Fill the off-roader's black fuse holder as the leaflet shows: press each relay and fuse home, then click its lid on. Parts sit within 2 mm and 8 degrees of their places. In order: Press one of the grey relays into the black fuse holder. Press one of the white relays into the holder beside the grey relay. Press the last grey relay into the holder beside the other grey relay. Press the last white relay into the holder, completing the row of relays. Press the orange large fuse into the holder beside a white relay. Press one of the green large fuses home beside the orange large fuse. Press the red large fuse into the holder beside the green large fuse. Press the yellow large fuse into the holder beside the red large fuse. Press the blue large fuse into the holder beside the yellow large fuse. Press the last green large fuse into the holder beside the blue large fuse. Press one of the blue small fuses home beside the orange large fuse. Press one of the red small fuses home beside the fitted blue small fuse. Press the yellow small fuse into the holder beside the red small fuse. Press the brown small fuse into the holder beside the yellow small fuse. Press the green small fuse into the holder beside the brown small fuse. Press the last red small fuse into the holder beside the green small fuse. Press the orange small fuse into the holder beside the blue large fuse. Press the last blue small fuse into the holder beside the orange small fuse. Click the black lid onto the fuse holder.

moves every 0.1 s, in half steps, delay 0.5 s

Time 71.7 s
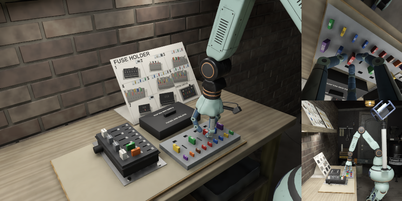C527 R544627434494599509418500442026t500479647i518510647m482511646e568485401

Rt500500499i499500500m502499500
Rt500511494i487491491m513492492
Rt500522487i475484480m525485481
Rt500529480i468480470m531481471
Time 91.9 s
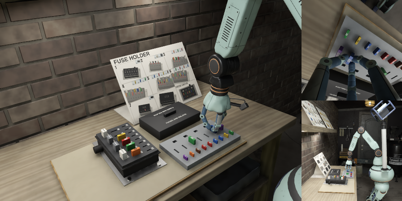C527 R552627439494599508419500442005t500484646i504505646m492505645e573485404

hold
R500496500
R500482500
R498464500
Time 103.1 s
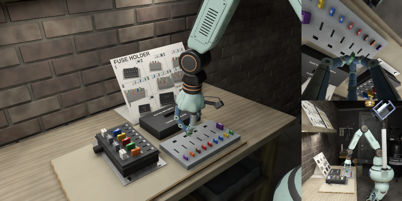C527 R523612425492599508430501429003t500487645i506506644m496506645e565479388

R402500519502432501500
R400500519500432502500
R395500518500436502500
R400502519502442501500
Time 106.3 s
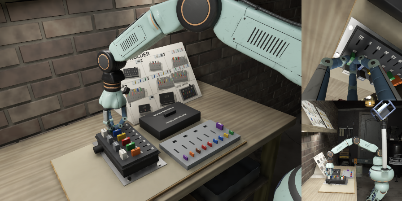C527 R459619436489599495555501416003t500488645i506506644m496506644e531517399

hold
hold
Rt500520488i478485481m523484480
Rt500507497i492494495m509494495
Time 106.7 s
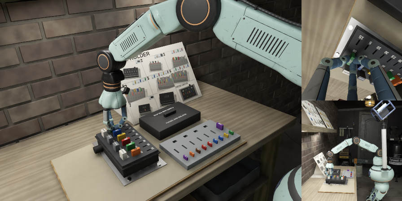C527 R459619436490599495555501416003t500488645i506506644m496506644e532517399

Rt500499500i501500500m499500500
Rt500497500i502501500m498501500
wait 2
R500498500
R500482500m500500499
R506466500500502500500
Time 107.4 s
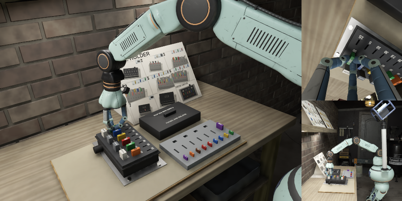C527 R459618435490599494555501416008t500485646i508507645m494507645e532517399

R534462496500510500500t500501500i501500500m497501500
R567470489501522498500i504501501m494501501
R595482484501536496500t500500501i505501502m493501502
R613494482501548496500t500499501i505501502
R621500482501556496500t500498501m497500501
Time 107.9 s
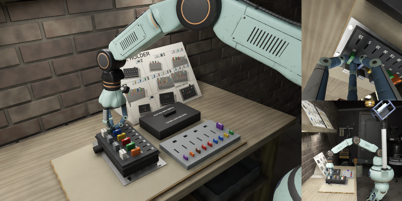C527 R459617436490599494555501416009t500484645i508508644m493508645e532516399

R621500482499560494500
R619500480499564494500i501500500m499500500
R615500481498566492500i501500500m499500500
R617500481498568492500
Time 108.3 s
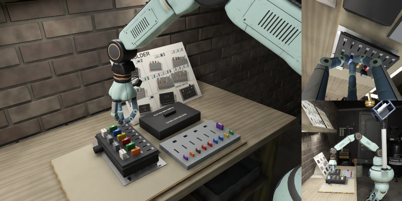C527 R475610433490599498536501407014t500484646i512508646m488509646e544498396

R615502483498566492500
R619508482497564495500
R617514483497560495500
R610524485497554495500
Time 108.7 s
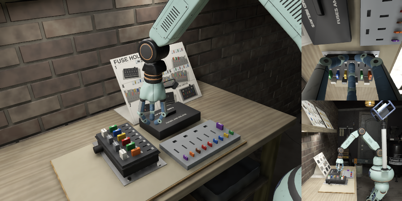C527 R499610430492600501496501400018t500483646i514509646m486508646e554488393

R596532486497544495500
R572538490497532497500
R551542491498522499500
R528538495500514498500
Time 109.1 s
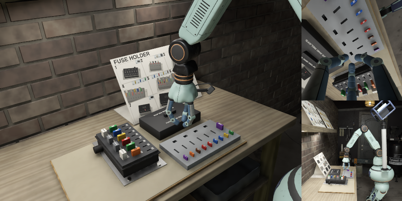C527 R525611426496600502448500414018t500483646i515509646m485509646e566479390

R512528499500508498500
R504516499
hold
hold
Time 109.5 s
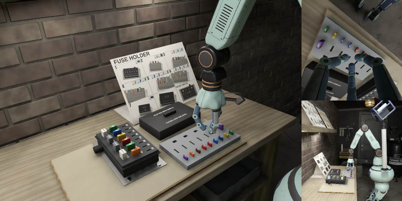C527 R547619423499600500421500438018t500483646i515509646m485508646e571479394

hold
R500512500i501500500
R500522500
R500522502
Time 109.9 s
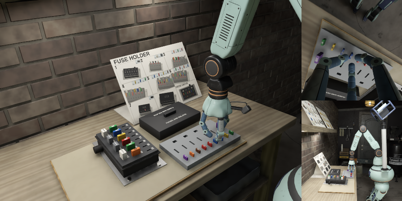C527 R550624422500600500418500443018t500483646i515509646m485508646e570481397

R500518500
R500510500
hold
R500500500
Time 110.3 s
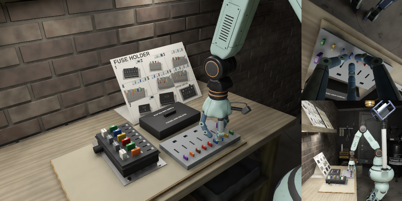C527 R550626422500600500418500442019t500483646i515509646m485509646e569483399

hold
Rt500505500i496498500m504498500
hold
Rt500505500i496498500m504498500
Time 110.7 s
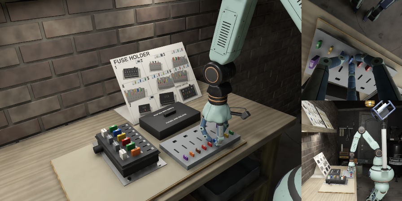C527 R550629422500600500418500442019t500483646i516509646m485509646e567484400

Rt500505500i496498500m504498500
Rt500505500i496498500m504497500
Rt500501499i499499499m501499499
Rt500511493i485491490m514491490
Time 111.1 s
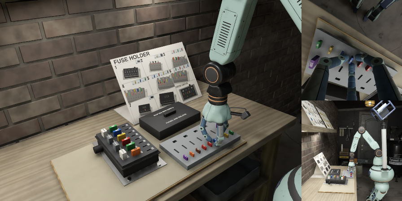C527 R550629422500600500418500442018t500484646i515508646m486508646e567484400

Rt500522485i473484478m527484478
Rt500529480i468480471m531481471
Ri472482473
Rt500527481
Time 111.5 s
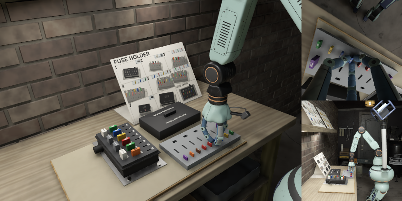C527 R550629423500600500418500442009t500489647i511507647m490507647e568484400

hold
hold
hold
hold
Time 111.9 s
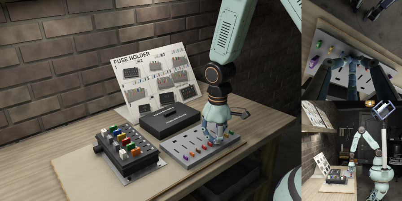C527 R550629422500600500418500442001t500490646i505505644m495505644e567484400

hold
R500498500
R500494500
R500494500
R500494500
R500492500
R500492500
R500492500
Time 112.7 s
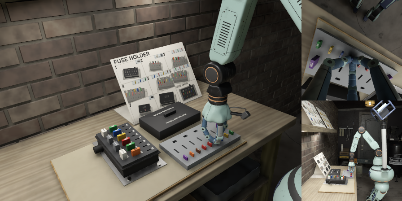C527 R550628423500600500418500442000t500491645i505506644m495505644e568484400

hold
hold
hold
R498484499500494500500
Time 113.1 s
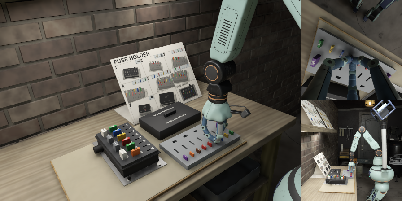C527 R550627423500600500418500442000t500491645i505506644m495505644e568483399

R491466498500488500500
R473452492500474500500
R453448485500460500500
R435454481500448500500
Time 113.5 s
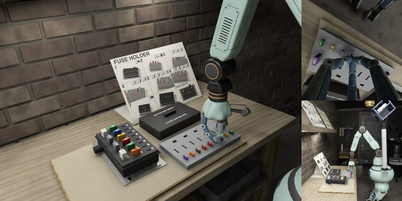C527 R550626423500600500418500442000t500491645i505506644m495505644e569483399

R425462480500440500500
R422474478500438500500
R422484478500436500500
R424492478500436500500
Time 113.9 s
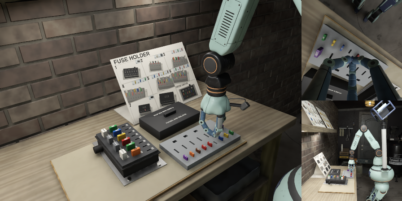C527 R547619422500600500425500434000t500491645i505506644m495505644e571479393

R424496478500436500500
R422500478500436500500
R420500477500438500500
R420502477500442502500
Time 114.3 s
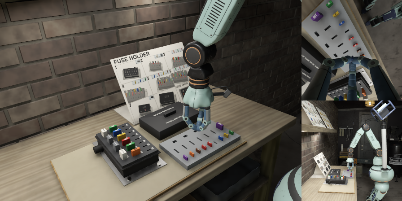C527 R532611417500600501460501408000t500491645i505506643m495505644e568476386

R420502477500444502500
R429504479500456502500
R442510482500468502500
R462514489500482502500
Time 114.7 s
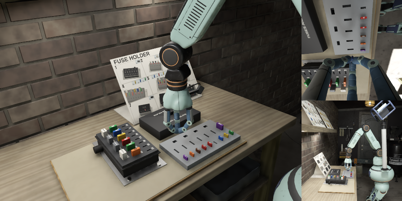C527 R515610412501600501508501400000t500491645i505506643m495505644e560479384

R480516495500490502500
hold
R498504500
R500500500
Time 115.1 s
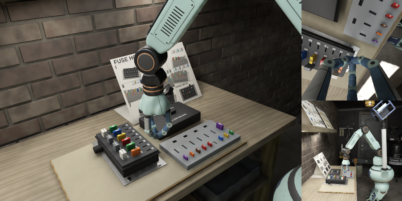C527 R498610407500600502547502412000t500491645i505506643m495505644e551484382

hold
R502502500
R504512499498502500500
R504520501497502503500
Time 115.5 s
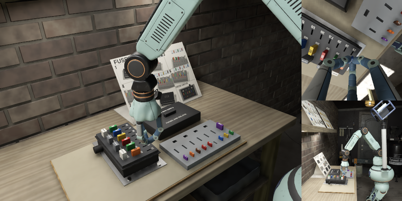C527 R492613405499600502556502417000t500491645i505506643m495505644e547487382

R502522501
R502522500
R500518498
R500514500
R500510500
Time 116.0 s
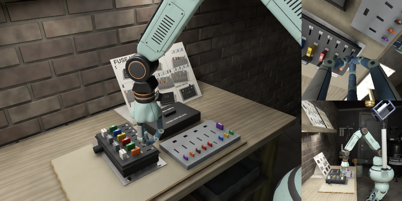C527 R492615405499600501555502417000t500491645i505506643m495505644e547487383

R500512500
R500516500
R500518500t500526482
R500520500i473481474
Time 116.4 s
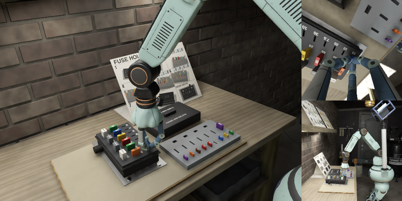C527 R493619405498600501555502417000t500491645i505506643m495506644e545490384

R500522500
hold
hold
R502508500
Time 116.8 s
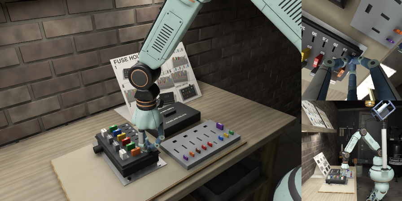C527 R493620405497600501555502417000t500491645i505506643m495506644e544490384

R502500500
R500498500
R500498500
hold
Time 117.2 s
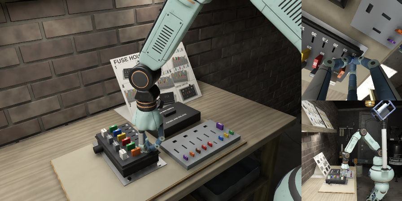C527 R492621405497600502555503416000t500492644i505507643m495506644e544491385

hold
Rt500514492i485489489m516489489
Rt500499500i499500500m501500500
Rt500498500i502501500m498501500
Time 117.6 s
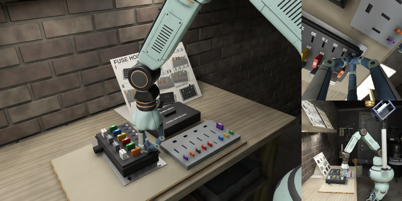C527 R493621405498600501555502417000t500491645i505506643m495506644e544491385

Rt500498499
Rt500500499
hold
R500490500
R500474500
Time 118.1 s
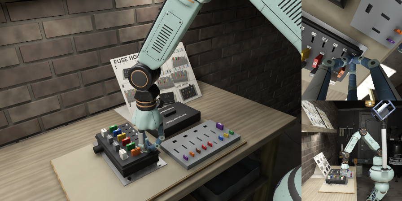C527 R493620405498600501555502417003t500489646i506507644m494507645e544491385

R515466502500510500500
R541466506498526500500t500499501i502500501m498500501
R559474512498542500500t500498501i504500501m496501501
R567488514498554500500t500497501i505501502m495501502
R567498512498562500500
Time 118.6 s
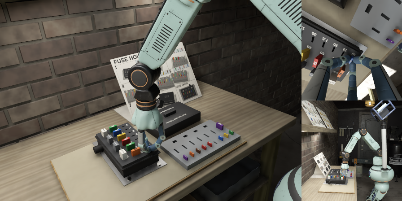C527 R493620405498600501555502417006t500488645i508508644m493508644e545490384

R563500511500562502500t500498501
R561500512500562502500i502500501m498500501
R558502510499562502500
R558504510498564500500
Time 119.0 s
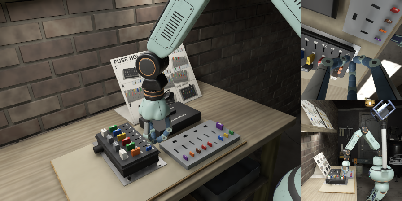C527 R502613407497600501534502406009t500487646i510507645m490507645e554482384

R559506512500564500500
R559512512500562502500
R561520512500560502500
R558528510502556500500
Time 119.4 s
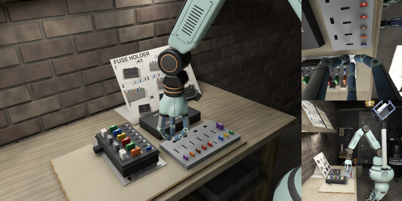C527 R516613410495600502487501401015t500484647i513508646m487508646e562479384

R549536508502548500500
R533536506500534500500
R515530502500518500500
R506520500500508500500
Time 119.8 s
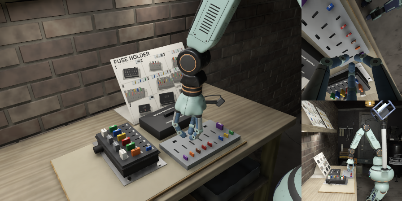C527 R529615412495600503442500418015t500484647i514508646m487508647e566477386

hold
hold
hold
R500512500502500500500t500498500i502501500m498501500
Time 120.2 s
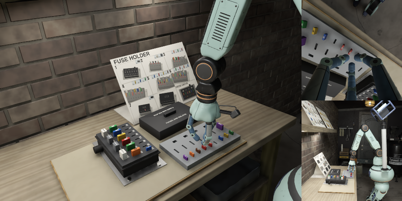C527 R538622414496600505420500440015t500484647i514508646m487508647e565480391

R502522501
R502522501
R500518500
hold
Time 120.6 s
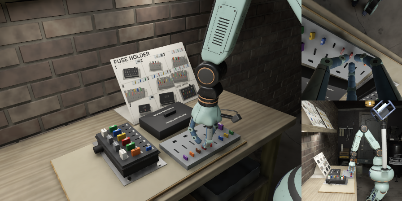C527 R538624414496600505419500442015t500484647i514508646m487508647e564480391

R500502500
hold
hold
hold
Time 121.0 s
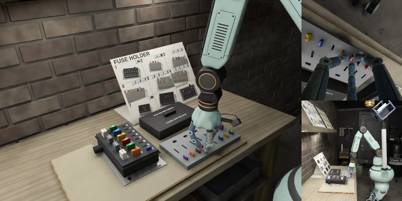C527 R539628414496600506419500442019t500482647i515509646m485509647e562483394

Rt500501500i499500500m501499500
Rt500505500i496498500m504498500
hold
Rt500505500i496498500m505497500
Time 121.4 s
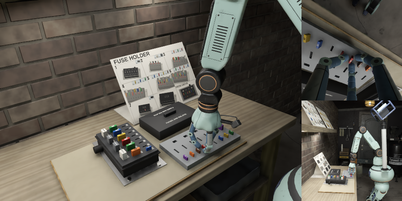C527 R539629414496600506418500442019t500482647i515509646m485509647e561484394

Rt500505500i496498500m505497500
Rt500503500i496498500m505497500
Rt500507497i492495496m508495495
Rt500518489i479487485m521487484
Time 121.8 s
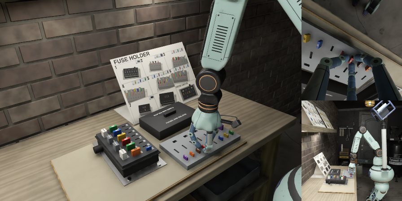C527 R539629414496600506419500442013t500486647i513507646m487507647e561484394

Rt500528480i470481472m530482472
Rt500529479i472481473m528481472
Ri471481472m530480471
hold
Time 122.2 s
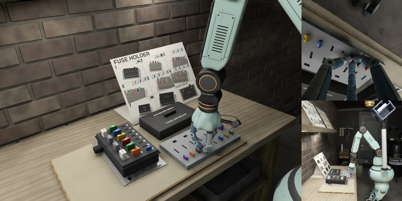C527 R539628414496600506419500442006t500488647i510507647m492506647e561484394

hold
hold
hold
hold
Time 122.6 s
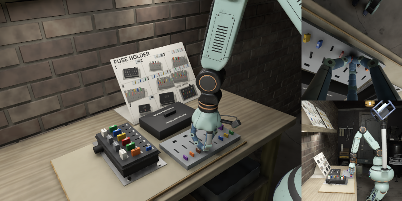C527 R539629414496600506419500442000t500491646i505506644m495506644e561484394

R500498500
R500496500
R500494500
R500494500
R500494500
R500492500
R500492500
R500494500
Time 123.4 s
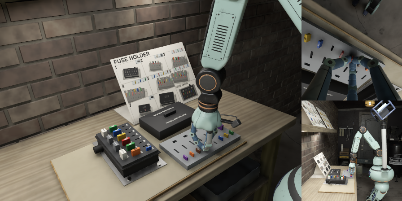C527 R539628414496600506419500442000t500491646i505506644m495506644e562483394

hold
R500500500
hold
hold
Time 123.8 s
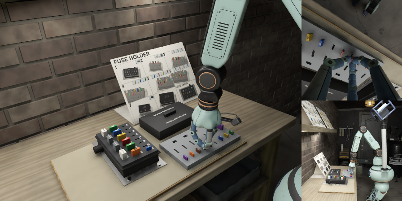C527 R539626414496600506419500442000t500491646i505506644m495506644e563482393

R498488500500496500500
R494470500500490500500
R479454497500474500500
R458444496500454500500
R441448496500440500500
R433462496500434500500
